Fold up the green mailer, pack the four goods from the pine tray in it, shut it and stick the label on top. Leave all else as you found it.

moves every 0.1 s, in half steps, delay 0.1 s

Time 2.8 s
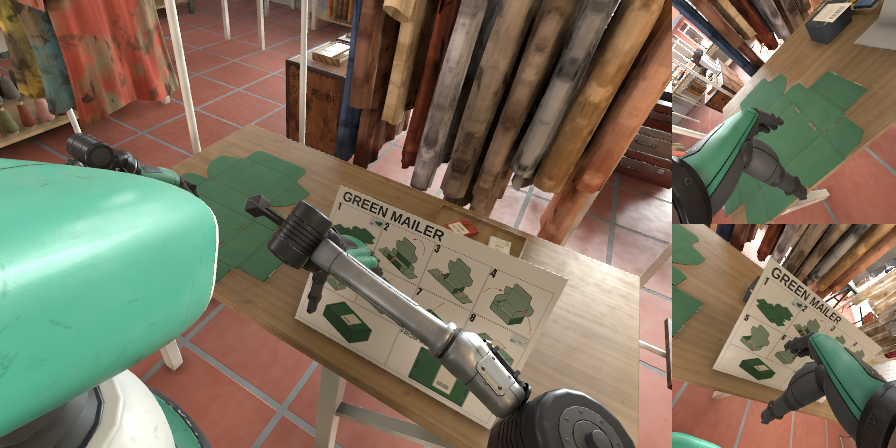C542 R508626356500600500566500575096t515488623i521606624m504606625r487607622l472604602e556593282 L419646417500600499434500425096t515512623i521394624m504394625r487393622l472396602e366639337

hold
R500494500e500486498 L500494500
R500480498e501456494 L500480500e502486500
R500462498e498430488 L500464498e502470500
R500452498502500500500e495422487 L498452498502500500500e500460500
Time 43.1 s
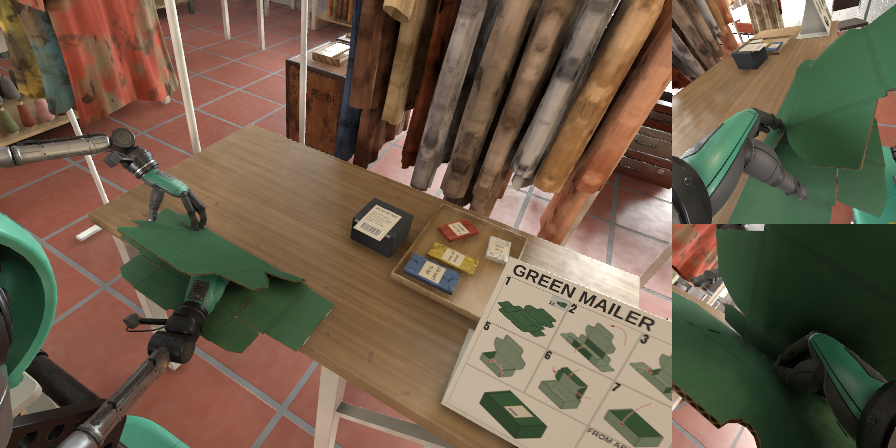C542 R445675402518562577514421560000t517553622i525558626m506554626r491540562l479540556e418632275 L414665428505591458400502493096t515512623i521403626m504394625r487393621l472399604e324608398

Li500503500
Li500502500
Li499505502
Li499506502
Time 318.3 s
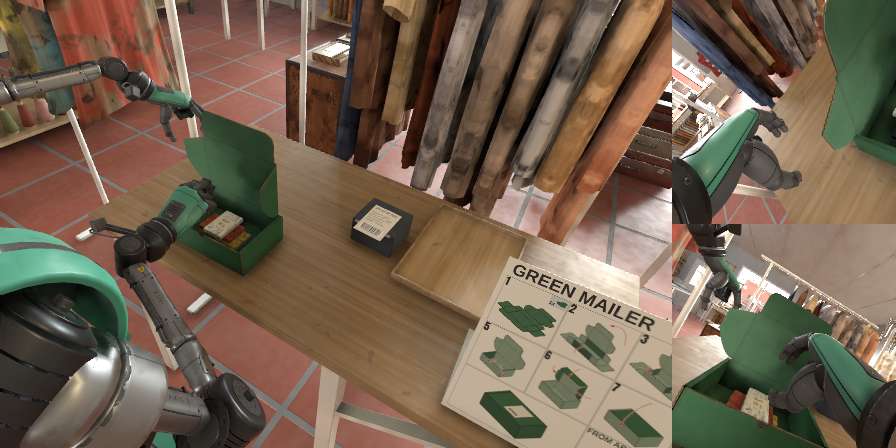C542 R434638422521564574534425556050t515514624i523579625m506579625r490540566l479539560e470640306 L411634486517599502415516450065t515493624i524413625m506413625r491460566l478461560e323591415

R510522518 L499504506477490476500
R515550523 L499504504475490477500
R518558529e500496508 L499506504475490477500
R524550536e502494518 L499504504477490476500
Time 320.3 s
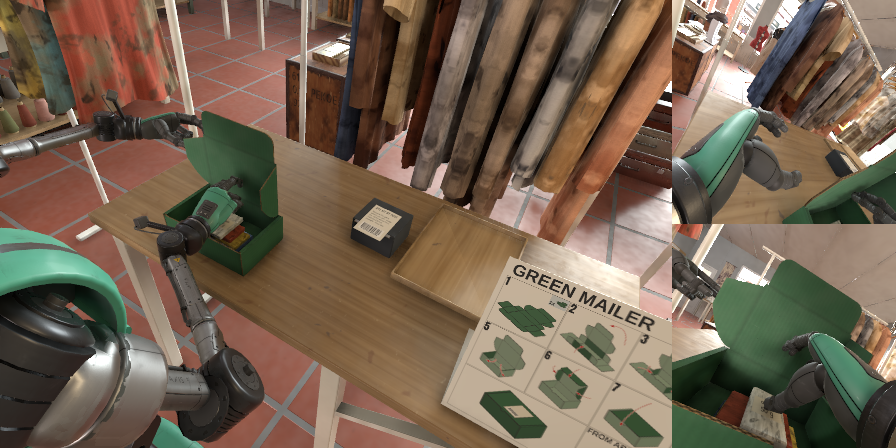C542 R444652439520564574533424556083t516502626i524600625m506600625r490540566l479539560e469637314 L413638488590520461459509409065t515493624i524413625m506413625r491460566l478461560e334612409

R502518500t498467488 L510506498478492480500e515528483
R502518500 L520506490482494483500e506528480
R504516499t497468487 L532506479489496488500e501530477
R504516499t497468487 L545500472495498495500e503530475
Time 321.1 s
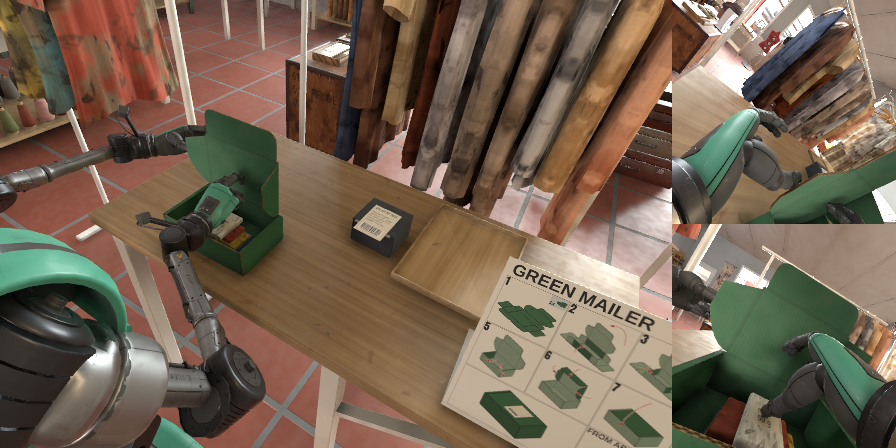C542 R445651440521563574533424556091t517493624i524600625m506599625r490540566l479539560e469637315 L424639481594500465465500406065t515493624i524413625m506413625r491460566l478461560e337623401

Rt495474489
Rt495475489
Rm500502500
R501520496m500502500 L501502504
Rt495475490 L503502504
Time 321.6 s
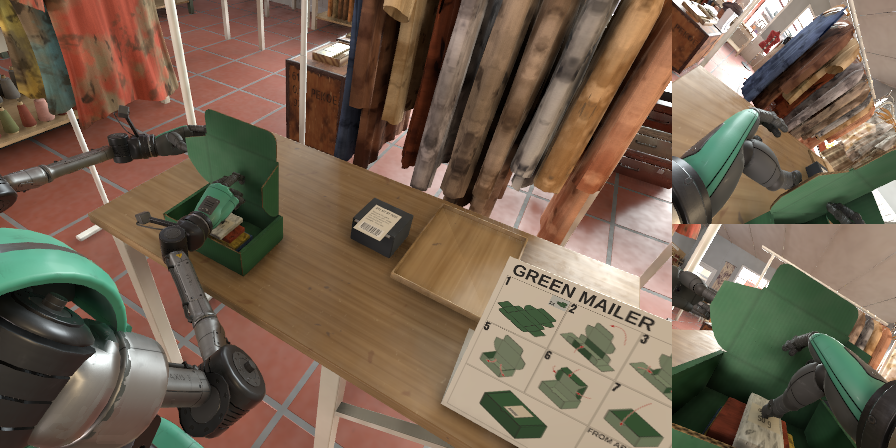C542 R445651440520564574534424556092t516493624i524600625m506600625r490540566l479539560e469637315 L424639482594500465465500406065t515493624i524413625m506413625r491460566l478461560e337623401

Rm500502500
Rt495476490
Rt494477491
hold
L496502493500502500500
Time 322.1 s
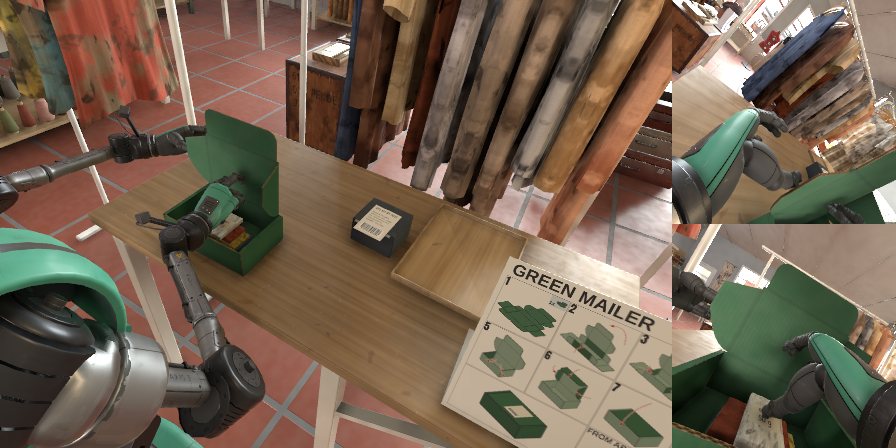C542 R445651440520564574534424556092t516493624i524600625m506601625r490540566l479539560e469637315 L425639482594500465465500406065t515493624i524413625m506413625r491460566l478461560e338623402

L489502478500510500500
L487502466500516500500
Rt494478491 L488502462500516500500
L490502461500514500500
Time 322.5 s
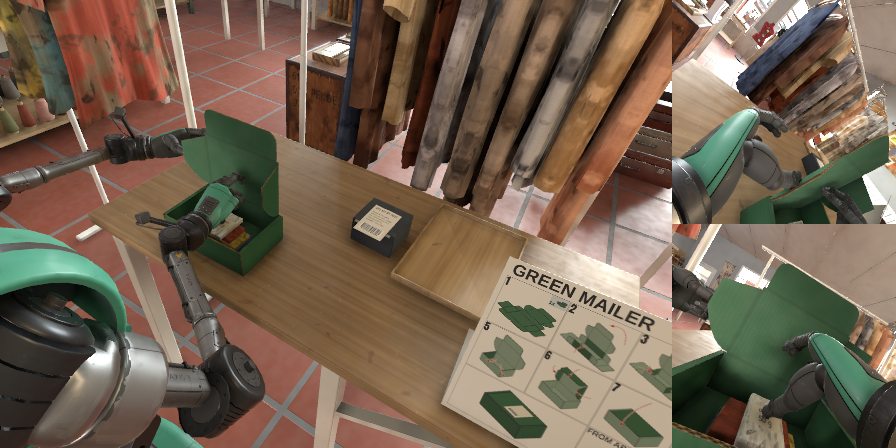C542 R444651440520564574534424556092t515493624i524600625m506600625r490540566l479539560e469637315 L422639476591500458458500409063t516491624i524413625m506413625r491460566l478461560e335624400

Rm501502500 L495502458500514500500t499505500
L506502458498512500500t499507500
Rm501504500 L516500460t499509500
Rt496479492 L525500464500504500500t499510500
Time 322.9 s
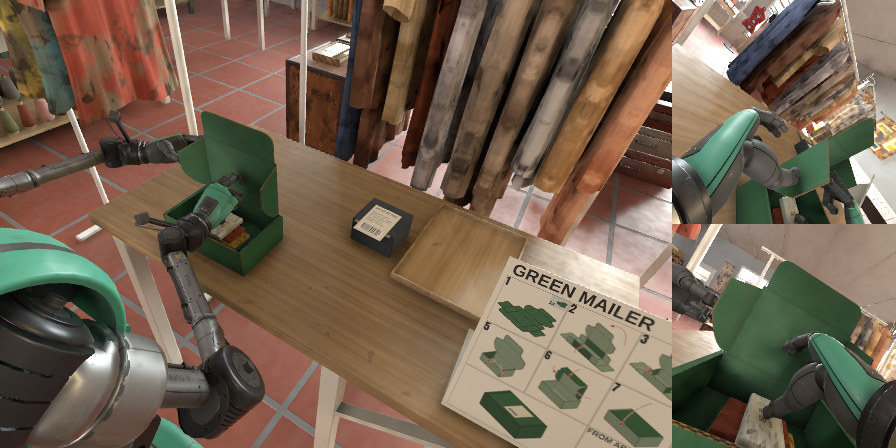C542 R444651440521563575534424555092t514493624i524600625m506599625r490540566l479539560e469637315 L422639467587500450450500413062t515489624i524413625m506413625r491460566l478461560e330625398

L533502471
L538502478t500506500e505504497
L542502485t500503500
Rt496480492 L535500491t500501500
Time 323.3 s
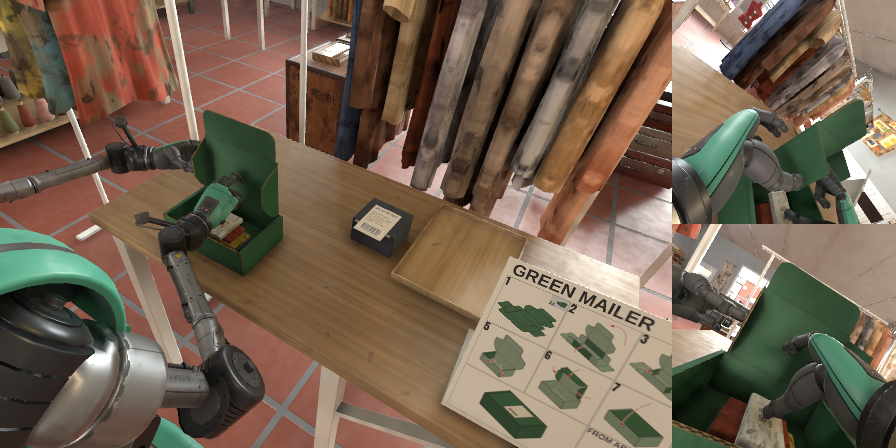C542 R444651440520564574534424556092t514493624i524600625m507600625r490540566l479539560e469637315 L429639461586500449449500414070t514498624i524413625m506413625r491460566l478461560e330627396

Rm500503499 Lt500499500
L506500501t500498500
Rt497480492 Lt500497501
Lt501497501
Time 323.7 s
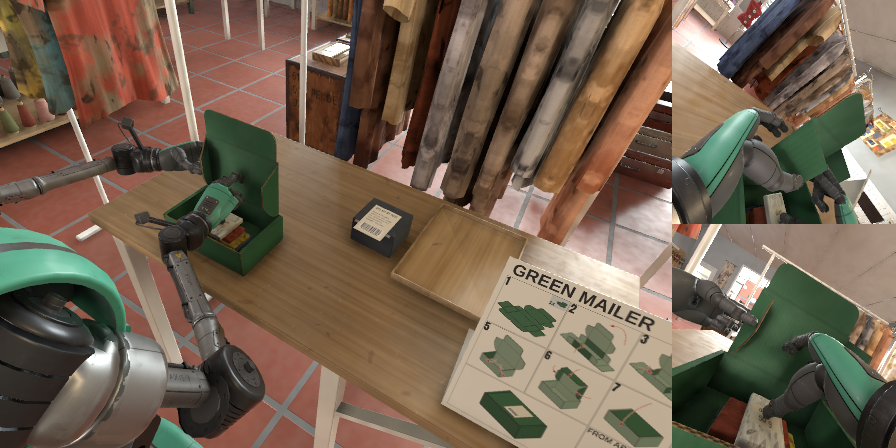C542 R444651440520564574534424556093t514493624i524600625m507603625r490540566l479539560e469637315 L432639460586500449449500414070t515498624i524413625m506413625r491460566l478461560e331627396

Rm499500500 Lt501496500
Rt497481492m499498501 Lt501496500
Lt500496500
hold
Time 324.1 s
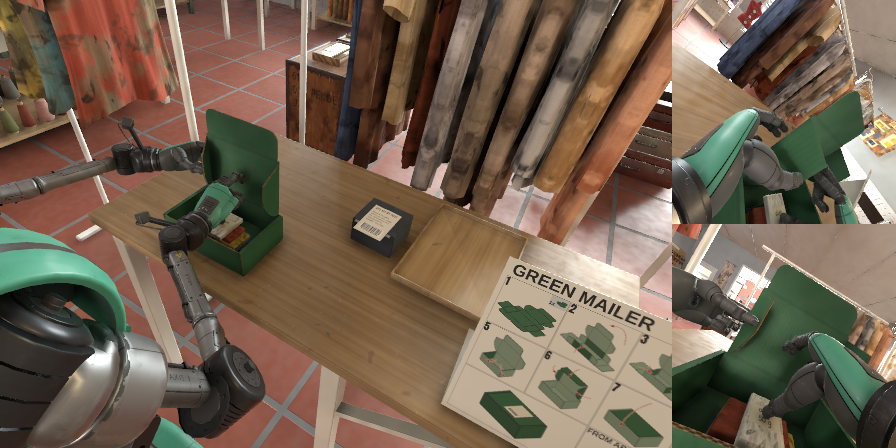C542 R444651440520564574534424556093t515493624i524600625m506602625r490540566l479539560e469637315 L432639460586500449449500414068t515496625i524413625m506413625r491460566l478461560e331627396

Rt497482493 Lt500499500i500501500m500501500
Rt497483493 L504502499t500501500i500506500m500505500
Rt497485494 L505500493
Rt498486494 L506500489i500505500m500505500
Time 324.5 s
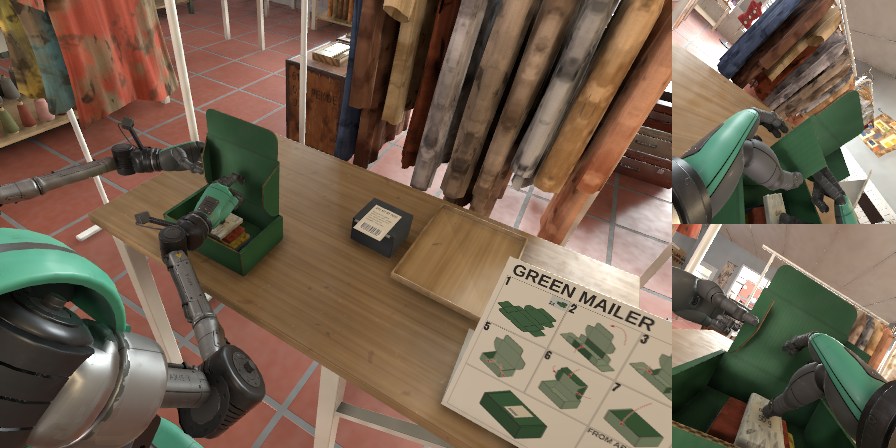C542 R444651440520564574534425556092t515493625i524600625m506601625r490540566l479539560e469637315 L432639460586500449449500414066t515495625i524415625m506414625r491460566l478461560e331628396

Rt498487495 L506500489i500505500m500505500
Rt498488495 L506500491i500505500m500505500
Rt498488495 L507500493i500505500m500505500
Rt498488495 L505500495i500505500m500505500
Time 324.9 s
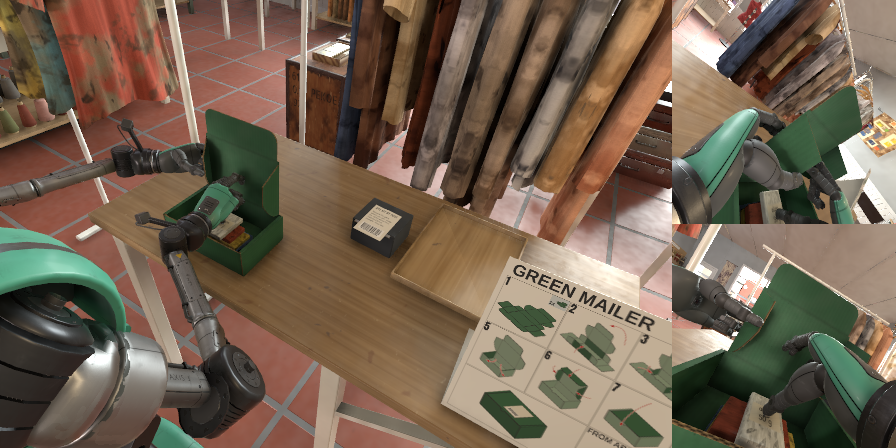C542 R444651440520564574534425556090t515495625i524600625m506601625r490540566l479539560e469637315 L433639457586500449449500414059t515496625i524423625m506422626r491460566l478461560e330628394

Rt498488495 L505500497i500505500m500505500
Rt499489496 L508500500i500505500m500505500
L511500502i500505500m500505500
Rt499489496 L511500502i500505500m500505500
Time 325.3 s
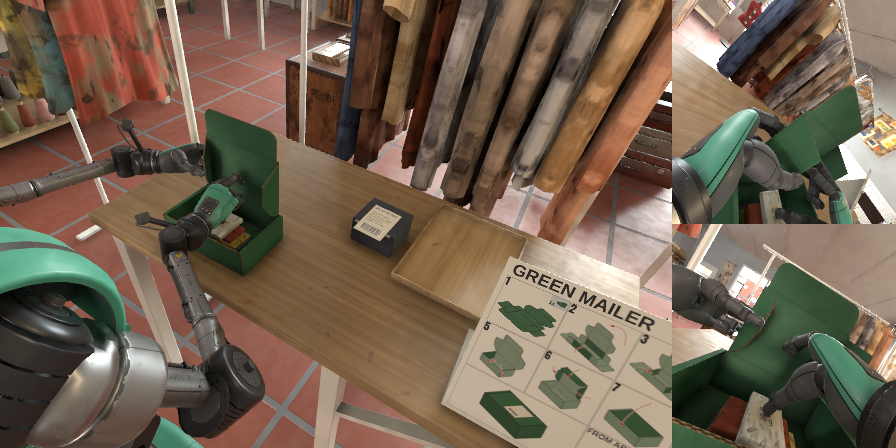C542 R444651440520564574534425557089t515496625i524600625m506601625r490540566l479539560e469637315 L433639457586501449449500414053t515497625i524429625m506428626r491460565l478461560e330628394

Rt499490496 L509500502i500502500m500505500
L509500502i500499500m500506500
Rt499491496 L509500502t500499500m500503500
Rt499492496 L509500502t500491500i499505499m500503498l500500499
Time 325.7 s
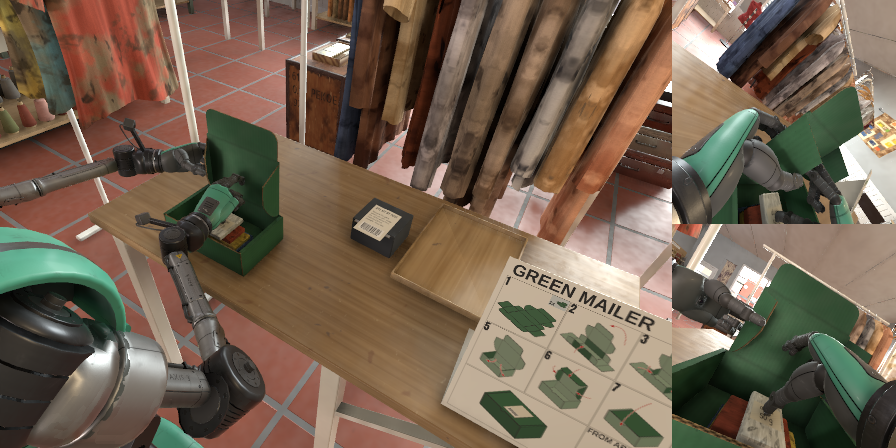C542 R444652440520564574533425557088t515497625i524600625m506601625r490540566l479539560e469637315 L434639458586500449449500414051t515498624i524430625m506434626r491460565l478461560e331628395

L509502504t500490500r499499499l501500498
L507502505t500490500m500502499r499499498
Rt499491497 L507500505t500493500i500505500m500504500l500500498
L507500505t500493500i500505500m500505500
